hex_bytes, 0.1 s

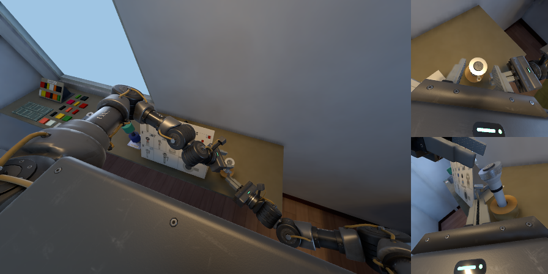R 112 653 220, -66 15 73, 74 24 62, 3. L 102 574 282, 67 71 23, 32 0 -95, 60. Camera 1605, 0 81 58, 100 0 0

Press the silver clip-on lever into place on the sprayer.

8167F187A7F987B6B4FFF80080080080080080073C
